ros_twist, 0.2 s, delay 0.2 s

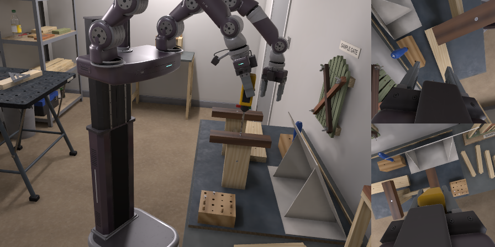R 575 -18 1247, 35 15 -92, 41 -91 0, 46. L 534 321 1135, 0 -2 -100, -100 7 0, 66. Base. Camera 983 -997 1572, -51 76 -41, 81 58 6

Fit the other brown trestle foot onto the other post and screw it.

right_twist: {linear: {x: -0.002, y: 0.004, z: -0.003}, angular: {x: 0.00, y: 0.00, z: 0.00}}
right_gripper: {position: 0.036}
left_twist: {linear: {x: 0.000, y: 0.000, z: 0.000}, angular: {x: 0.00, y: 0.00, z: 0.00}}
left_gripper: {position: 0.066}
cmd_vel: {linear: {x: 0.000, y: 0.000}, angular: {z: 0.00}}
